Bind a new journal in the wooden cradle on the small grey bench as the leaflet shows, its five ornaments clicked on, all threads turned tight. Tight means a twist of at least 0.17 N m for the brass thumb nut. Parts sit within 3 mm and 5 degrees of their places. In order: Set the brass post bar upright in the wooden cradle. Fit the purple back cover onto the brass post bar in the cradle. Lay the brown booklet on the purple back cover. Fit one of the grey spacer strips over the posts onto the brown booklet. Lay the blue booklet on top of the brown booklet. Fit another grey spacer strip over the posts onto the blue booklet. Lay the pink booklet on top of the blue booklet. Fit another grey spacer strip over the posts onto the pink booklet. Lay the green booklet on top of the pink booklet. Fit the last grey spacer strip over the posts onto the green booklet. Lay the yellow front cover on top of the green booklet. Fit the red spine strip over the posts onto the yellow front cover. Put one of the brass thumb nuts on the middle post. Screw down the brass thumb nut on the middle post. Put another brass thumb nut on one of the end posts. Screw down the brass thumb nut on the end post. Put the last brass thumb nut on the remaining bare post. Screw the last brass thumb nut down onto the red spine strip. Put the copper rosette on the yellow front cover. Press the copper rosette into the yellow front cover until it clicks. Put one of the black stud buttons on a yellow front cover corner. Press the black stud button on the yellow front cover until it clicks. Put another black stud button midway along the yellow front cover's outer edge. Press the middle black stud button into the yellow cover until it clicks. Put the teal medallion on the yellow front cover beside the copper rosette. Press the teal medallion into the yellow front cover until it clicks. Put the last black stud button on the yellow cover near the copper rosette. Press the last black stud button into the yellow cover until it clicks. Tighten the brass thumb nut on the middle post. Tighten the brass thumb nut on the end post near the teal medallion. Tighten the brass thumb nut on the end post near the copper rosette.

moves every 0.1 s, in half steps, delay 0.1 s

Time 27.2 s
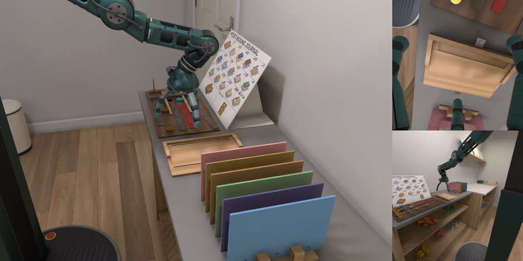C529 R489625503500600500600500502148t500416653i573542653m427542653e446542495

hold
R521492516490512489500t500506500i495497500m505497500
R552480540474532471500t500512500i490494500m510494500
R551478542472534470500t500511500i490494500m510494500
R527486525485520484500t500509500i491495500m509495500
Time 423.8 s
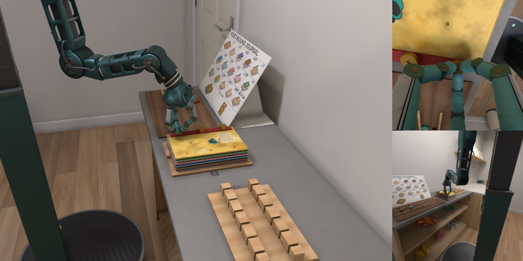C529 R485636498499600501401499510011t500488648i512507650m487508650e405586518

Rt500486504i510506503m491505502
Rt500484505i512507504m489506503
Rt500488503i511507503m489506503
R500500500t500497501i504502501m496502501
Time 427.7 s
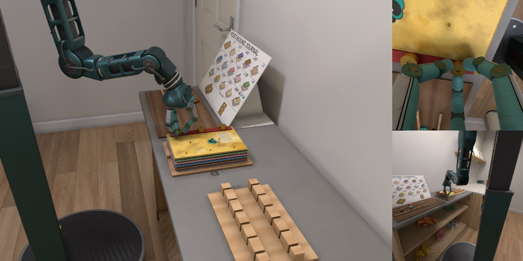C529 R485637498500600500400500509021t500483651i516509652m482510653e405586518

Rt500495500i504502499m496502499
Rt500494501i505503500m496502500
Rt500494501i505503500
Ri503502501
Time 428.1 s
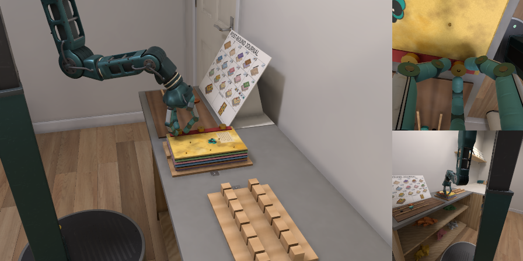C529 R485637498500600500400500510028t500478651i519511651m479512652e405586518

hold
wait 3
R499502499
hold
hold
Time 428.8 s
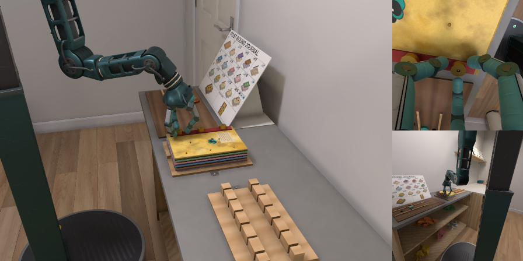C529 R485637498500600500400500510034t500475652i522513652m478513652e405586518

hold
R499500501499456501500
R497500503499412501500i499499500m501500500
R501500501500386500500t500506500i494497500m505497500
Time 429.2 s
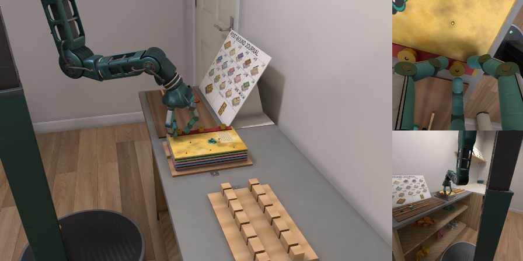C529 R485637498499600500401499490034t500475652i522513652m478513652e405586517

R503500500500384500500t500508500i493496500m507496500
R504498498501416499500t500506498i492495497m508495497
Rt500500501i499500500m501500500
R500500500t500501500i498499499m502499499
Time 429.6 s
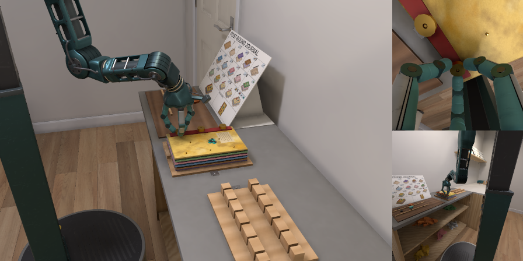C529 R485637498500600500428500430021t500481651i516509652m483510652e412584513

R499500501500504500500t500513494i483490491m517490491
R499500499499540501500t500522488i473484482m528484482
R499500499499586501500t500517491i478487486m523487486
R497500500500610500500t500519490i476486483m526485483
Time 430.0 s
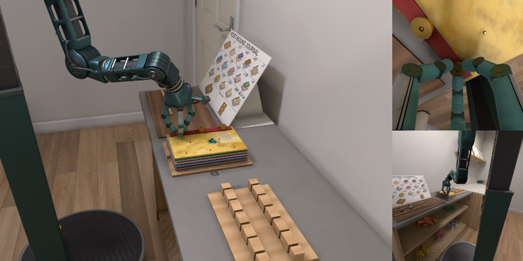C529 R485637498499600500417499444017t500484651i514508651m484509651e411585513

R497500500500614497500t500521488i473484480m529483479
R499498501500588497500t500524486i470483476m533481475
R499498501500546497500t500526484i467481473m535480471
R500498503500516500500
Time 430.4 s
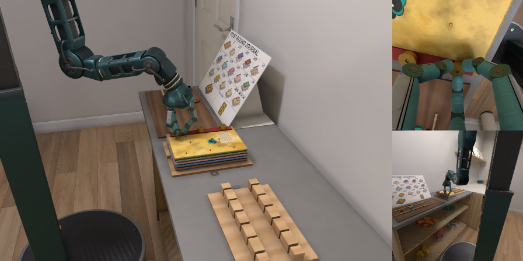C529 R485637498500600500400500507017t500484651i514508651m484509651e405586518

hold
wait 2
Rt500513493i482490489m520488488
Rt500501500i499500500m501500500
Rt500499500i501500500m499500500
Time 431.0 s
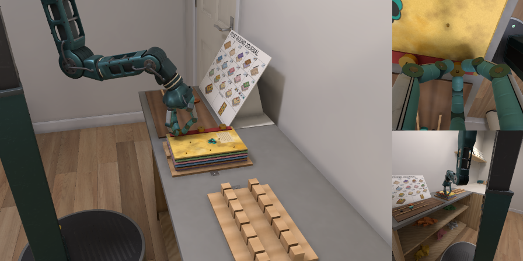C529 R485637498499600500400499510017t500484651i514508651m483510652e405586518

Rt500499500i501500500m499501500
R499500501t500498499i501500499m499501499
Rt500498499i501500499m498501499
Rt500494500i505503499m496502500
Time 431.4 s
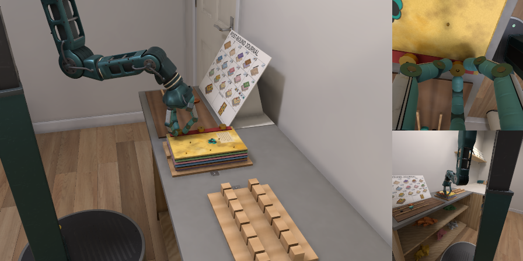C529 R485637498499600500401499510023t500481651i517510652m482511651e405586518

Rt500494501i506503500m497502501
Ri505503501
Rt500498501m499501501
Rt500499501
hold
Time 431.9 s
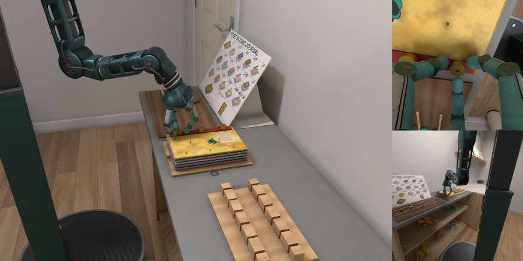C529 R485637498499600500401499511034t500475652i522513652m478513652e404586518

hold
R500500500500458500500
R499498501500414500500t500501500m501499500
R500498500501388499500t500507500i495497501m506497500
R501500499501382499500t500511500i491495501m509495500
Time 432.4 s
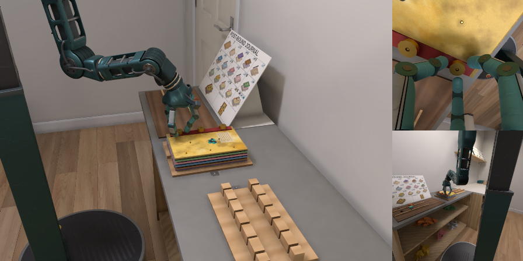C529 R484637498499600500404499472034t500475652i522513652m478512653e406586517

R504500498501412499500t500502499i498499499m503499499
R503500500500458500500t500510495i488493493m513493493
Rt500518490i478487485m523487484
R500498500500502500500t500522488i474485482m528484480
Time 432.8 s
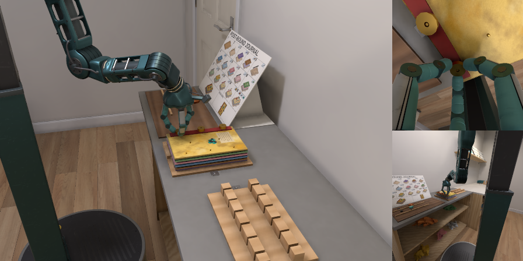C529 R485637498500600500429500429019t500482651i516509651m484509651e412584513

R499498499500538500500t500519490i478487485m525485483
R499498499500584500500
R497498500500610500500t500520488i476486483m528484480
R497498500499612499500t500523486i473484480m532482476
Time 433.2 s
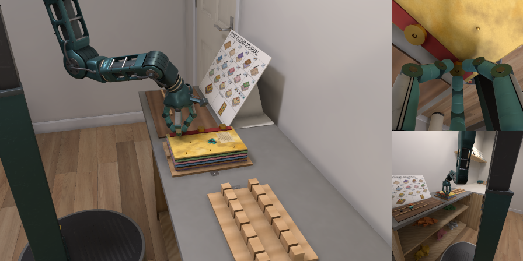C529 R485637498499600500408499460017t500483651i514508650m484509651e409585515

R500498500498592496500t500528483i470483477m534480473
R504498498500550497500t500530481i472484479m532481474
R504506498500516500500t500523485i472484477
hold
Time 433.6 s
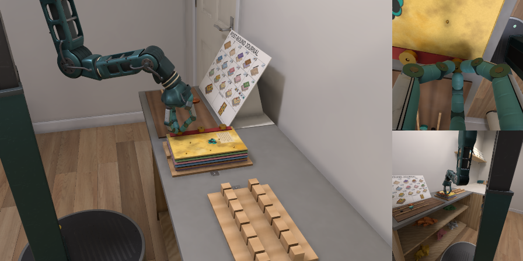C529 R484636498501600501401501510011t500487649i512507649m488507650e404586518

hold
R503502500500500500500
hold
hold
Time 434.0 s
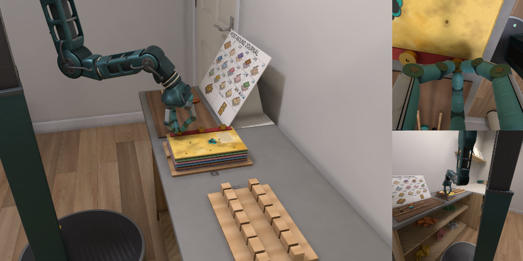C529 R484636498501600501401500510011t500487649i512507649m488507650e404586518

hold
R500500500
hold
hold
hold
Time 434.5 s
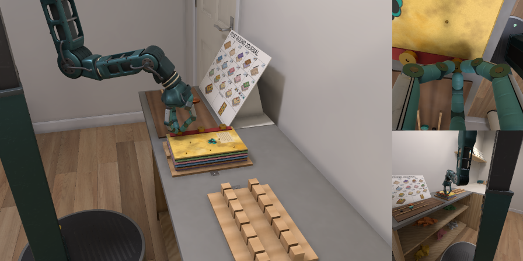C529 R484636498500600501401500510011t500486649i512507649m488507650e404586518

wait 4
R501502499
R504506498t500518489i477487482m524486481
R504506498499500501500t500503497i492496495m508495494
Rt500490503i507504503m493504502
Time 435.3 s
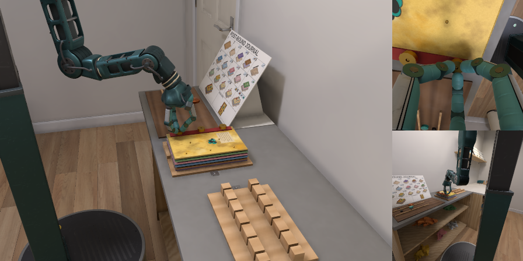C529 R484636498501600501401500510011t500486649i512507649m488507650e404586518

Rt500487504i511506504m489506503
Rt500485505i513507505m487507504
R501504499500500500500m489506503
Rt500498500i503502500m496502501
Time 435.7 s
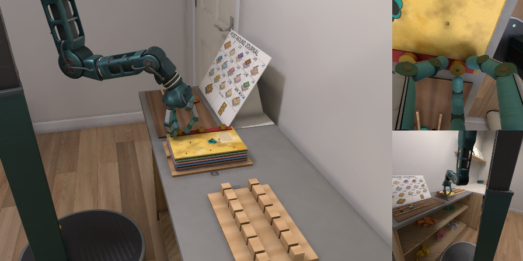C529 R485637498500600500401500510035t500473653i522513653m478513653e404586518

Rt500502499i499500499m501500500
R499500501
hold
hold
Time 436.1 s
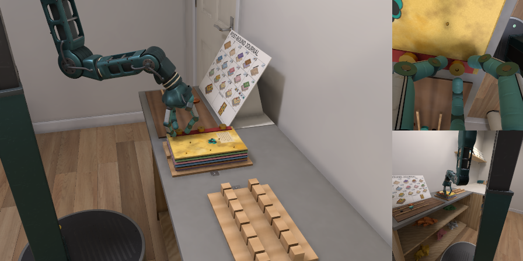C529 R485637498500600500401500510036t500474652i523513653m477513653e404586518

hold
hold
R497500500500458500500
R499500501500414500500t500501500i499499500m502499500
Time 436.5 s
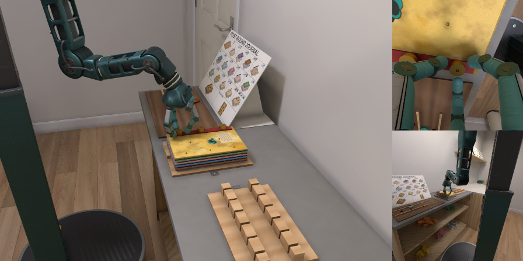C529 R485637498500600500400500508036t500474652i523513652m477513653e404586518

R501500499500390500500t500506500i494497500m507496500
R504502498500384500500t500511500i490494500m510494500
R504500498501412499500t500506498i492496497m508495496
R503500500501458499500t500514493i481489489m519489488
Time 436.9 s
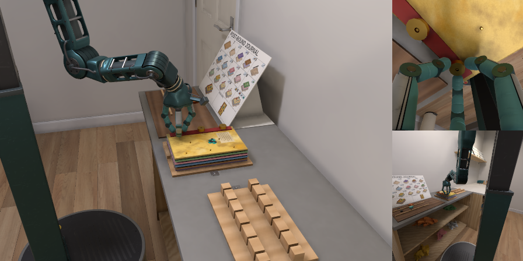C529 R485637498500600500423500437022t500481653i517510653m483510653e410585514

Rt500522486i472484479m529483477
R500498500500502500500t500525484i469482475m532481474
R500496500500536500500t500525485
R501496499499584501500t500520489i476486483m525485483
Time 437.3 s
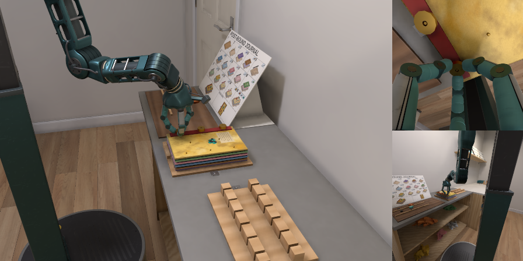C529 R485637498500600500427500431017t500482651i514508650m486508651e412584513

R501496499500610500500m525485482
R500496497499612499500t500523486i472484479m529483478
R501496499499590499500t500526484i468482475m532481474
R501496499500550497500
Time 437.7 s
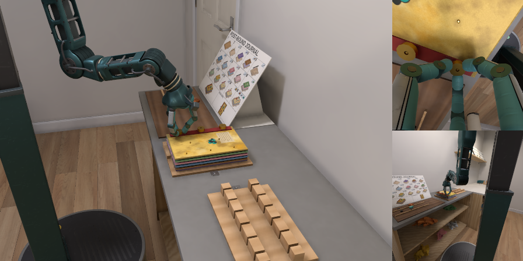C529 R484637498499600500400499497017t500483651i515509651m486508651e405586517

Ri467481473
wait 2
Rt500514492i479488487m519489488
Rt500501499i498499499m502499499
Rt500499500i501500500m499500500
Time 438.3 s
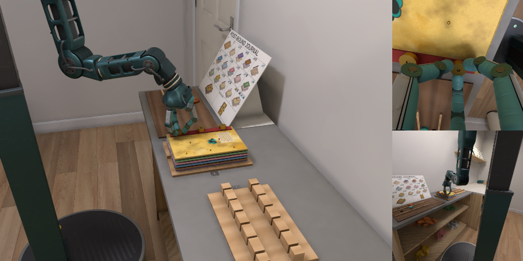C529 R485637498501600500400500510017t500484650i516509651m486508651e404586518

Rt500499500m499500500
Rt500499500i501501500m500500499
Rt500498500i502501500m499500499
Rt500497500i503502500m499501499
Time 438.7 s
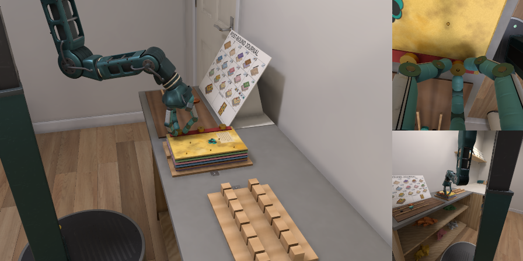C529 R485637498501600500401501510023t500481651i517510652m483510652e404586518

Ri502501500
R499500501t500500499
hold
Rt500500501i501501500m499501500
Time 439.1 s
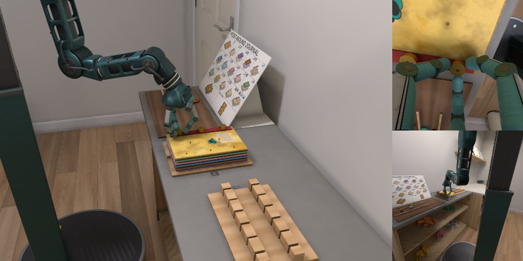C529 R485637498501600500401501510026t500479650i520511652m482510651e404586518

Rt500497501i502501500m497502501
Rt500496502i502501501
Rm497502501
Rt500498501m498501501
R500500500499494501500i501500500
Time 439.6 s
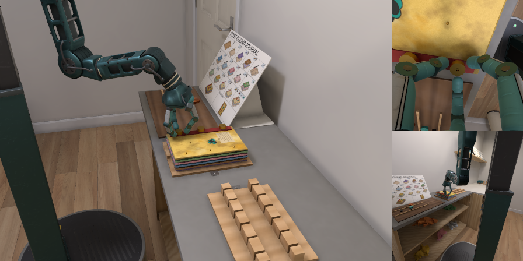C529 R485637498500600500401500510033t500476652i522513652m479512652e404586518

R500500500499458501500
R501500499500418503500t500501500i499499500
R503500497501392501500t500506500i494496500m505497500
R501502499500384500500t500508500i493496500m507496500
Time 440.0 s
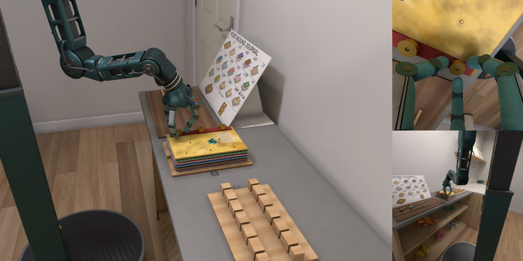C529 R485637498499600500404499473033t500476652i521512652m478513652e406586517

R503500500501412499500t500509497i488493495m512493495
R503500500501458499500t500499500i498499500m502499500
Rt500504499i494497498m505497498
R500498500500502500500t500516493i480489489m520488489
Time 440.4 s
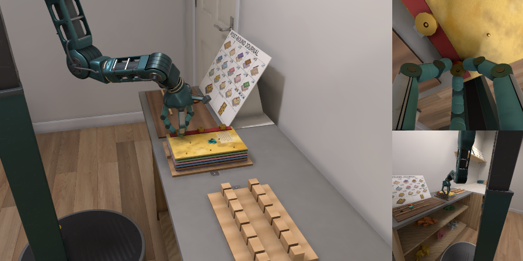C529 R485637498500600500429500429022t500481652i516509652m483510652e412584513

R499500499500536500500t500527485i468481475m532481476
R499500499499582501500t500529482i464479470m535480471
R499498499499610501500t500527483i465480471m533481473
R497498497500614500500i466480472
